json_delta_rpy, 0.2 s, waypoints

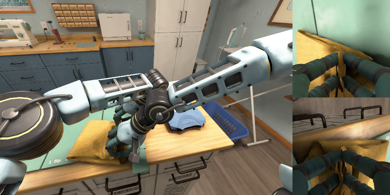R 360 6 891, 13 58 -81, 18 79 59, 0, tips 18 -7 129, 19 8 129, -19 8 129, -19 -8 129. L 467 -24 891, 13 58 -80, -18 -78 -59, 0, tips 18 9 129, 19 -7 129, -19 -9 130, -19 7 129. Base. Camera 136 -27 1254, 76 -24 -60, -30 -95 0

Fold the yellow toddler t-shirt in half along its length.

{"right": {"position": {"x": -1.8, "y": -4.9, "z": -7.2}, "rotation": {"roll": 3.4, "pitch": -0.5, "yaw": 0.0}, "thumb": {"thumb_x": 0.1, "thumb_y": 7.9, "thumb_z": -4.1}, "index": {"index_x": 0.0, "index_y": -14.4, "index_z": -7.4}, "middle": {"middle_x": 0.0, "middle_y": -14.8, "middle_z": -7.9}, "ring": {"ring_x": 0.0, "ring_y": 14.7, "ring_z": -7.5}}, "left": {"position": {"x": -1.5, "y": -6.4, "z": -7.3}, "rotation": {"roll": 3.2, "pitch": -1.0, "yaw": -0.5}, "thumb": {"thumb_x": 0.1, "thumb_y": -7.9, "thumb_z": -3.2}, "index": {"index_x": 0.0, "index_y": 13.8, "index_z": -6.5}, "middle": {"middle_x": 0.0, "middle_y": 15.8, "middle_z": -7.8}, "ring": {"ring_x": 0.0, "ring_y": -13.5, "ring_z": -6.8}}, "base": {"forward": 0.0, "left": 0.1, "turn_left": 0.0}}
